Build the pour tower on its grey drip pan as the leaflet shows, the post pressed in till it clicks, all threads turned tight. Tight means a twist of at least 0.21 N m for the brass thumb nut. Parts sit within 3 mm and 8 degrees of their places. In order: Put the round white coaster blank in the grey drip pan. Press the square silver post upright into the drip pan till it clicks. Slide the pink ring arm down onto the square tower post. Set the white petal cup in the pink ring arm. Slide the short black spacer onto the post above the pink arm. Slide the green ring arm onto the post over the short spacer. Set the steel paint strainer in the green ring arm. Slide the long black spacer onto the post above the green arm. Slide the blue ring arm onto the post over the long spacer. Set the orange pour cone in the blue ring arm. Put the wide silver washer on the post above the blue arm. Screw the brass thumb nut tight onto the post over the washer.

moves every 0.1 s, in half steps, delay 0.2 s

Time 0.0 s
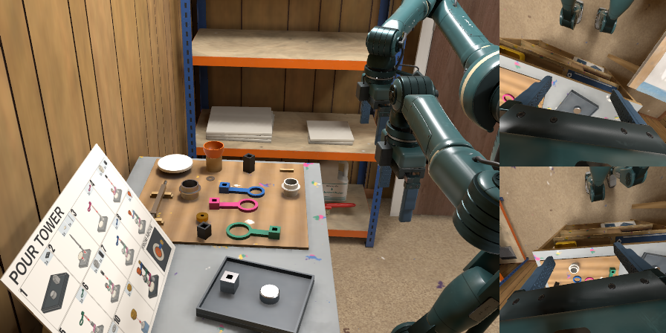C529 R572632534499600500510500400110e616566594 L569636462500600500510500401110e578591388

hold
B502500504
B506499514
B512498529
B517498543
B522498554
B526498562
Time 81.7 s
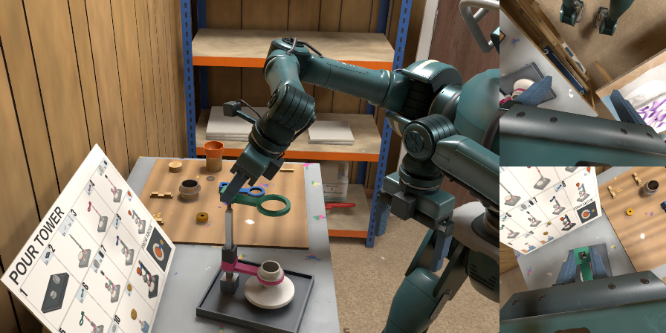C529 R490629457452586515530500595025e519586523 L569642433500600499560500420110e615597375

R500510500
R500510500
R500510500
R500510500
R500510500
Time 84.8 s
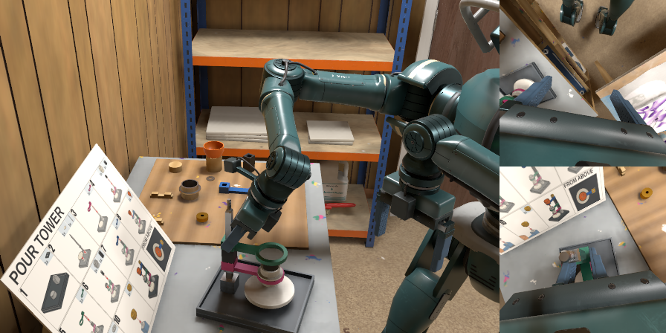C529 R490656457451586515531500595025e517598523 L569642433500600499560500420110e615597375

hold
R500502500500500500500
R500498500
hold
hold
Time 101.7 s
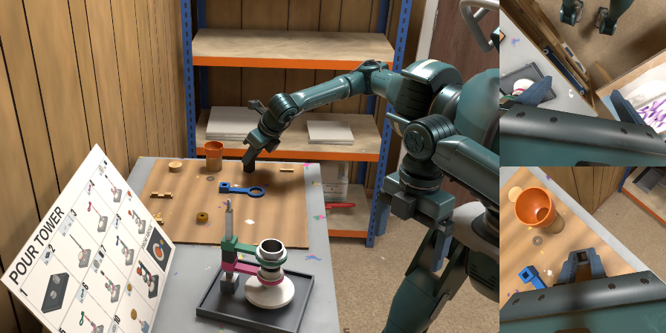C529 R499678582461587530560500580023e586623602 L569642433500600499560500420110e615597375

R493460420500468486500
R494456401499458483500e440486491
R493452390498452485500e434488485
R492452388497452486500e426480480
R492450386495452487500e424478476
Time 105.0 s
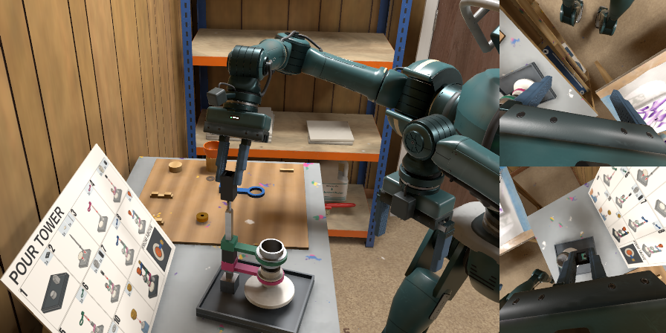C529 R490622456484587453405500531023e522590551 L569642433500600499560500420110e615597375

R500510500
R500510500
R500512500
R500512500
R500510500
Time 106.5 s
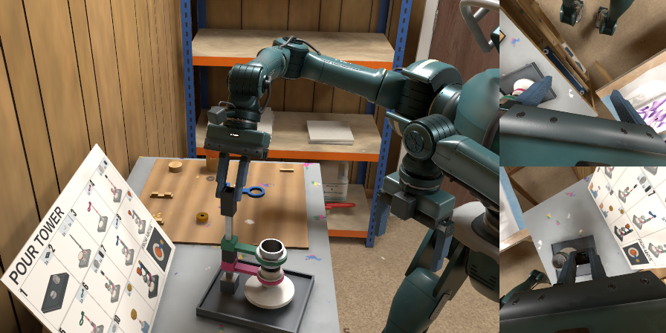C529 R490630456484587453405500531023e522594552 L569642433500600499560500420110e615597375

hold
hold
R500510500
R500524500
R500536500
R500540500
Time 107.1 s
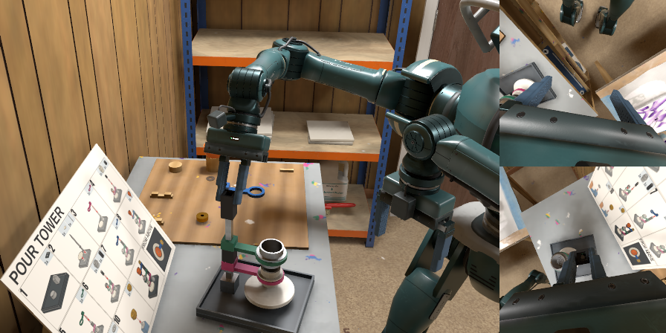C529 R490633456484587453405500531023e522594552 L569642433500600499560500420110e615597375

R500538500
R500534500
R500526500
R500520500
R500514500
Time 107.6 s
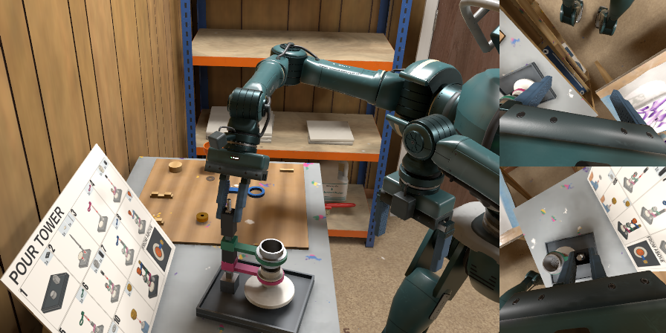C529 R490642456484587453405500531023e522598553 L569642433500600499560500420110e615597375

R500510500
hold
hold
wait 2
R500502500499500499513
hold
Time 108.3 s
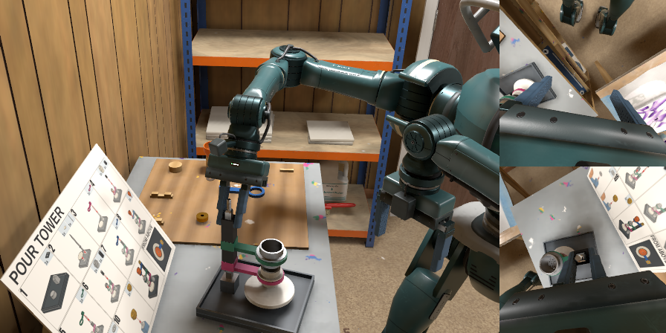C529 R490645456484587453405500531023e522599553 L569642433500600499560500420110e615597375

R500500500500500500500
R500500500
hold
hold
R502482510500500500516e504488507
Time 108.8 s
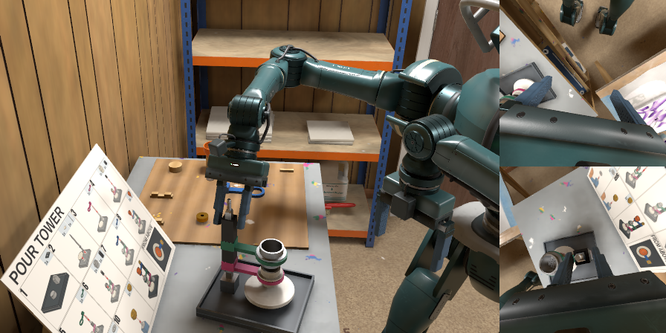C529 R490645456484587453405500531036e522599553 L569642433500600499560500420110e615597375

R505464521501502499500
R507458539501508493500
R505470556504518487500
R497500582508530480500
R492530605511540477500
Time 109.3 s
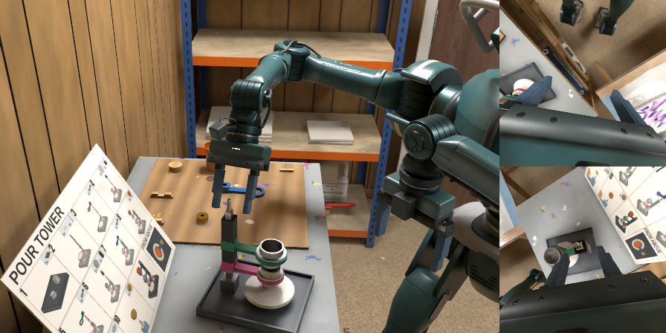C529 R491639462485588454407503535052e523597557 L569642433500600499560500420110e615597375

R490546616512544476500
R488548615513544477500
R488548615513544477500
R488548615513546480500
R488546615515546481500
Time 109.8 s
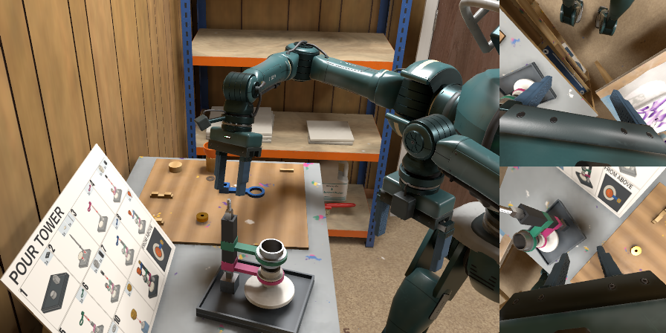C529 R489647491490594468429516568052e531602572 L569642433500600499560500420110e615597375

R490546614515546484500
R488546615516548485500
R488546615515548487500
R488546615517548488500
R488544612517546491500
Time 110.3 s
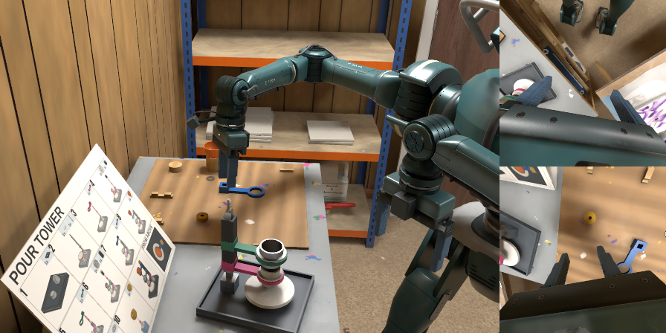C529 R486660523495599484469514594052e542607583 L569642433500600499560500420110e615597375

R489542602515542492500
R492540588514536494500
R495534561510524495500
R497526535507514498500
R498516514503506500500
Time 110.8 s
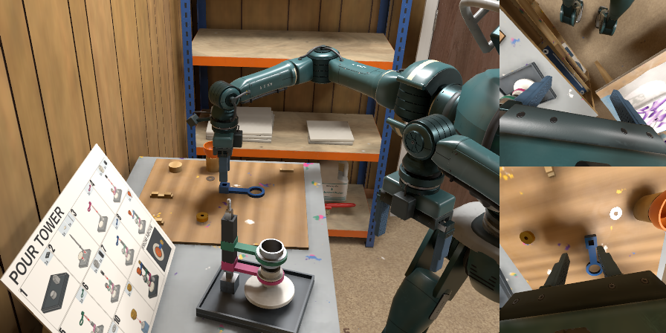C529 R484672550500600498508502600052e548609589 L569642433500600499560500420110e615597375

hold
hold
hold
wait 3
R500512500500500500492
R500528500
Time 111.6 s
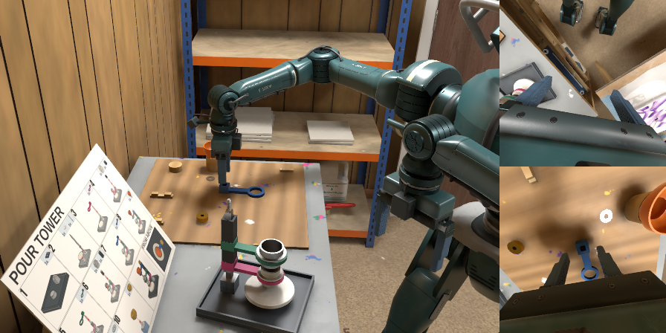C529 R483675553500600500512500599052e548609589 L569642433500600499560500420110e615597375

R501538501
R500540500
R500532500
R500522500
R500512500
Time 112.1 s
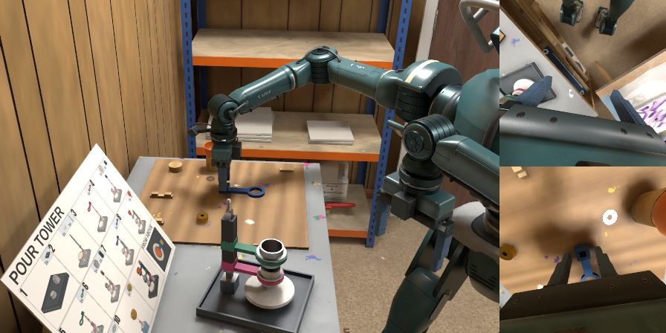C529 R483682553500600500512500599044e547609588 L569642433500600499560500420110e615597375

hold
hold
hold
R500498500501500501460
R500498500500500500460
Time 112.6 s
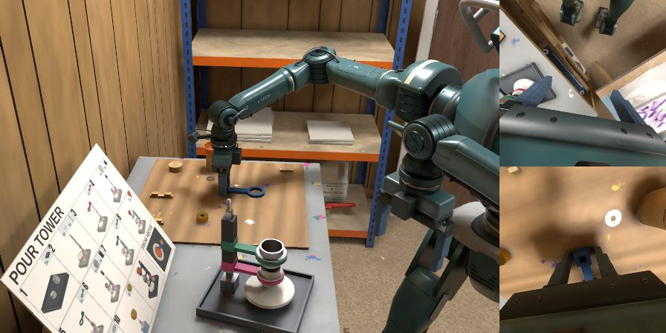C529 R483685553500600500512500599044e547609588 L569642433500600499560500420110e615597375

R500500500500500500461
hold
hold
hold
hold
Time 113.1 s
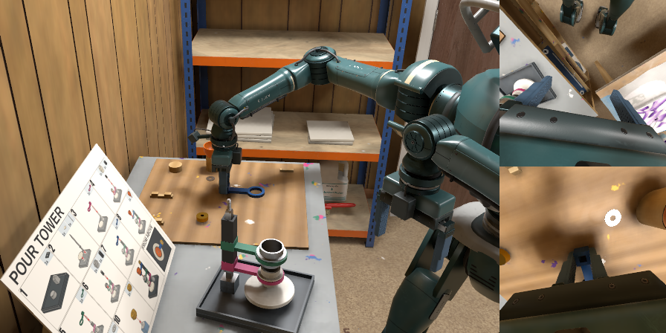C529 R483685553500600500512500599025e547609588 L569642433500600499560500420110e615597375

hold
R503484491500502500500
R506466481
R513452460500502500500
R521444440500504500500
R524436424500504500500
R528430417500504500500
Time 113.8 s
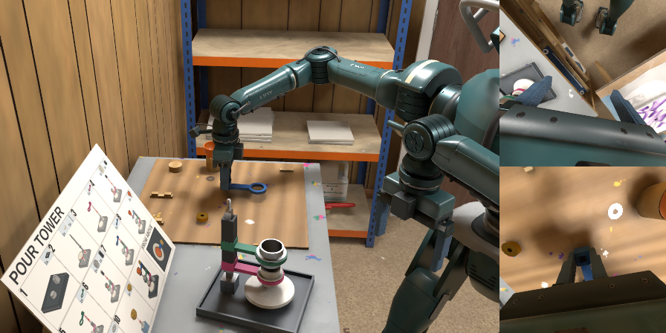C529 R485679549500600500514500599025e547609588 L569642433500600499560500420110e615597375

R528428414500504497500
R528428414500504497500
R525430411500504500500
R522432409500504500500
R518436407499506499500e453474442
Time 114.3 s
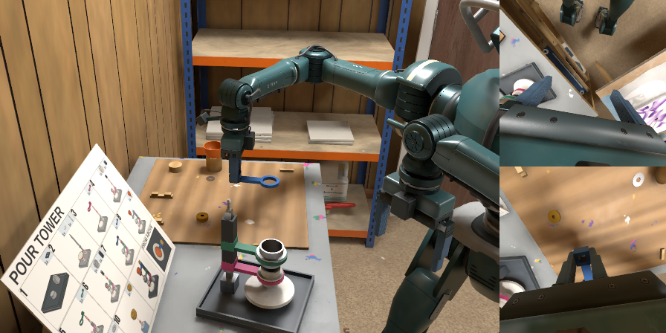C529 R492660526500600500518500598025e541607583 L569642433500600499560499420110e615597375

R512438405499506499500e452466437
R505442401500504500500
R501448397500504500500
R495454397500506500500
R489456394500506500500
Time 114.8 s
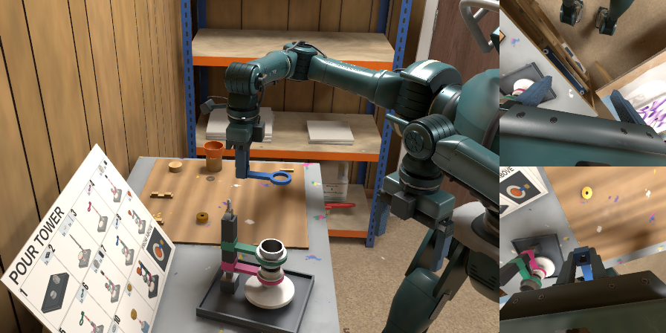C529 R496642500500600500522500598025e528600567 L569642433500600499560499420110e614597375

R486458392500506500500
R482462393
R482468402499504501500
R484476417499504501500
R489492441499504501500
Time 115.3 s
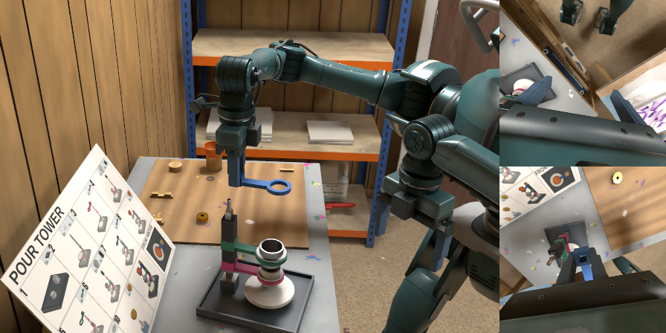C529 R493630471501600501527499596025e519592539 L569642433500600499560499420110e614597375

R493506463
R495508485
hold
R500500500
hold
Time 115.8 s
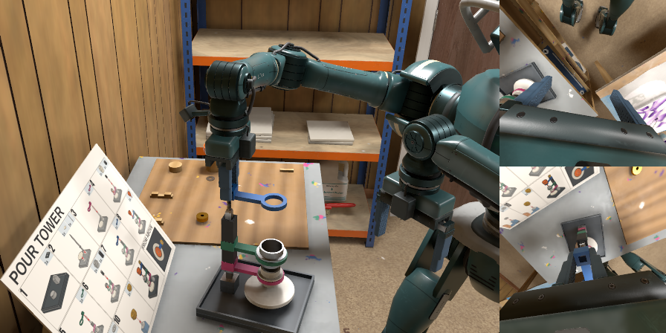C529 R491628457500600500530500595025e518590524 L569642433500600499560500420110e615597375

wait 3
R500502500
R500506500
R500510500
R500512500
R500512500499502499500
R500510500
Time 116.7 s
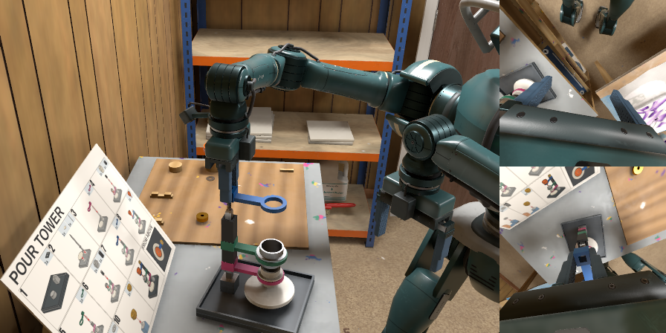C529 R491629457500600500530500596025e518591524 L569642433500600499560500420110e615597375

R500510500500500500500
R500512500e502496504
R501512501e500498503
R500510500
R500510500
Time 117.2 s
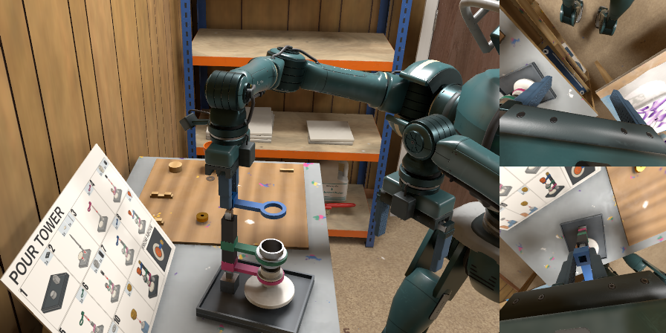C529 R491632457500600500530500595025e518591525 L569642433500600499561500420110e615597375

R500510500
R500512500
R500512500
R500512500
R500512500
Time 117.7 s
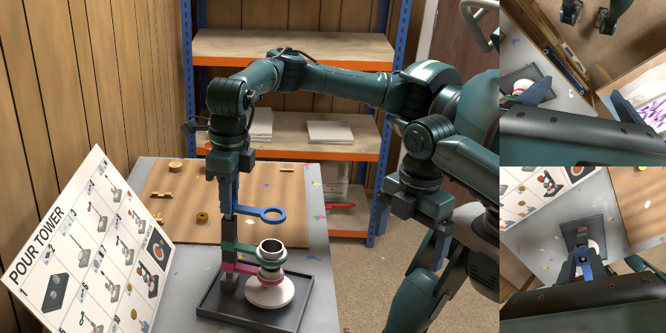C529 R491635457500600500530500595025e518592525 L569642433500600499560500420110e615597375

R501512499
R501510499
R501510499
R501512499
R500510500
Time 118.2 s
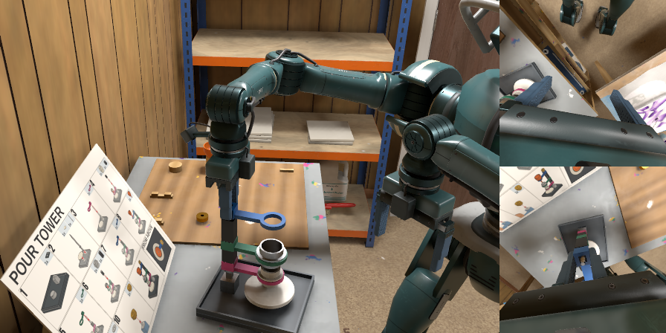C529 R491638457500600500530500595025e517594526 L569642433500600499560500420110e615597375

hold
hold
hold
R500500500500500500500
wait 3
R500500500500500500513
hold
hold
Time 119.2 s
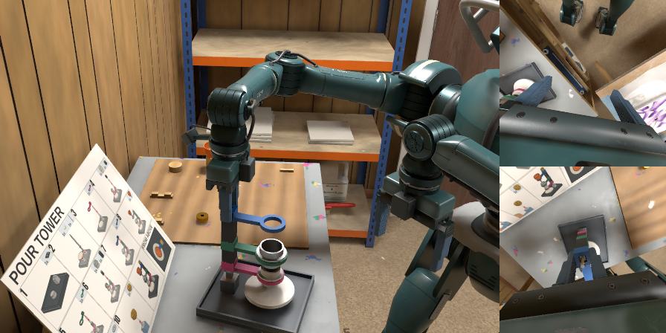C529 R491640457500600500530500595025e517594526 L569642433500600499560500420110e615597375

hold
hold
hold
R497482500499500499540
R489466506499500499540
R466466525500494500532
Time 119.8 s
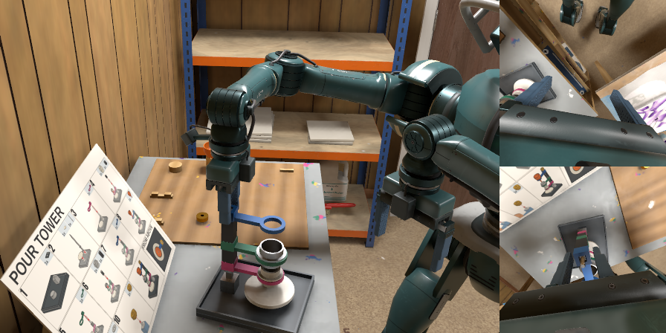C529 R491640457500600500530500595038e517594526 L569642433500600499560500420110e615597375

R444474546500486500500
R452490575500468500500
R471506599500450500500
R487514605501442501500
R495516602501440501500
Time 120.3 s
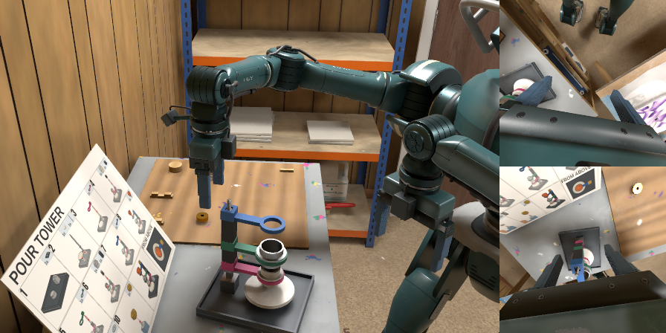C529 R481633467501600500517500598079e518593531 L569642433500600499561500420110e615597375

R498516602501438499500
R496516601501438499500
R495518602500438500500
R495518602500440500500
R495516602500440500500
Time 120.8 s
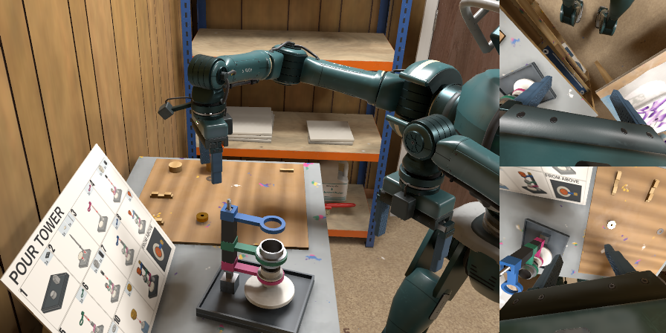C529 R479637495500600500462500592079e522598554 L569642433500600499560500420110e615597375

R495514602500440500500
R495516602501440499500
R494516604501438499500
R494516604500438500500
R495516605500438500500
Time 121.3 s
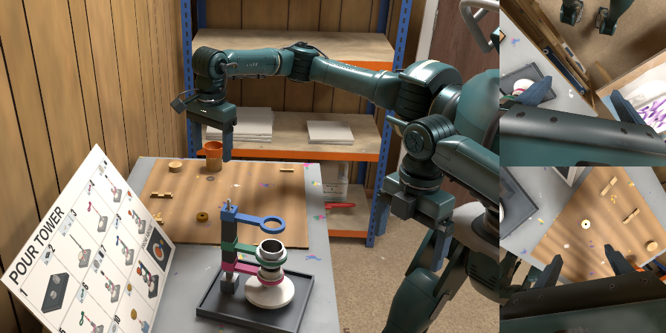C529 R478642523500600500418500557079e532603573 L569642433500600499560500420110e615597375

R494516604501440501500
R492516602501440501500
R492516602500438500500
R492516605500438500500
R492516605501440501500
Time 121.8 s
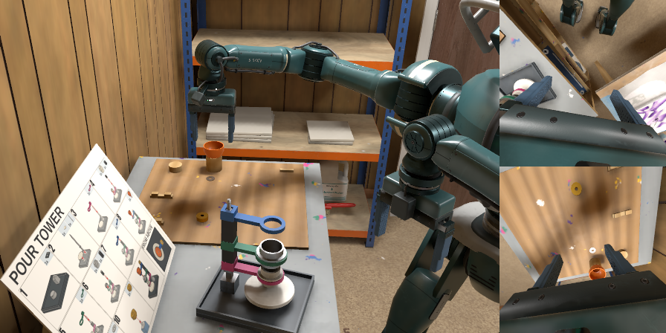C529 R477646552500600500400500503079e543607584 L569642433500600499560500420110e615597375

R494518601503442500500
R496530586501448499500
R497542565500460500500
R497544535501478501500e507510504 Le500498500
R499540510
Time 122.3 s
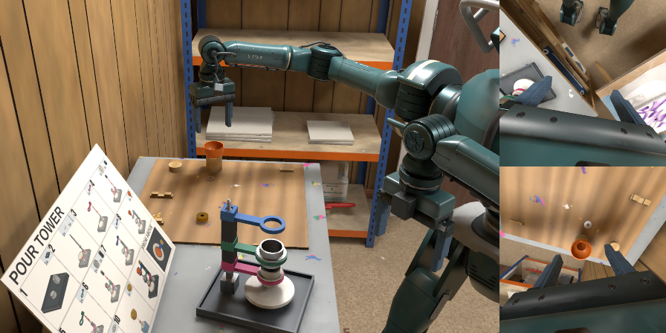C529 R475652579500600500413500451079e549608589 L569642433500600499560500420110e615597375

R500522500
R500508500500500500500
R500500500
hold
hold
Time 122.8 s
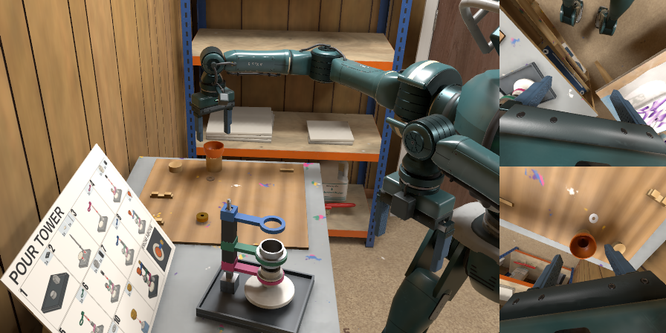C529 R475660584500600500418500442079e550609590 L569642433500600499560500420110e615597375

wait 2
R500512500500500500492
R499526499499500499500
R499536499
R501538499
R500532500
R500522500
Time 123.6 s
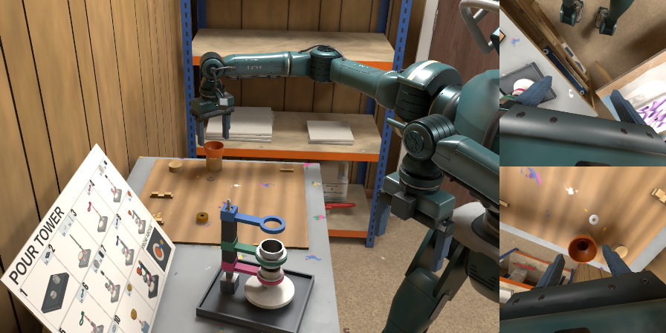C529 R475665583500600500418500442071e549609590 L569642433500600499561500420110e615597375

R500510500
hold
hold
R500500500501500499481
hold
